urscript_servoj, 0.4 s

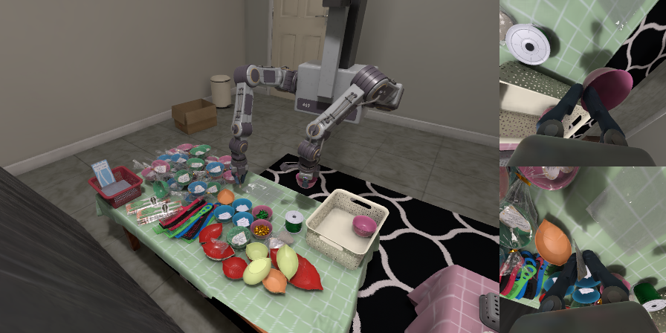R joints 110 10 12 92 16 -18 118, 408 -229 96, 0 0 -100, -78 62 0, 1. L joints 118 -6 30 92 19 -40 -63, 357 56 169, -25 -6 -97, -93 -27 26, 1. Torso joints 183. Base. Camera 1141 328 770, -69 -47 -55, -56 83 -1
servoj([1.9219, 0.1800, 0.2126, 1.6030, 0.2741, -0.3143, 2.0632]) # right
rq_move(251) # right
servoj([2.0593, -0.0996, 0.5181, 1.6016, 0.3331, -0.6989, -1.0937]) # left
rq_move(253) # left
set_torso([0.183])
set_base([0.000, 0.000, 0.0000])

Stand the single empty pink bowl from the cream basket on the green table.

servoj([1.9223, 0.1803, 0.2131, 1.6043, 0.2738, -0.3125, 2.0636]) # right
rq_move(255) # right
servoj([1.7927, -0.2792, 0.4917, 1.3208, 0.3218, -0.6706, -1.0421]) # left
rq_move(254) # left
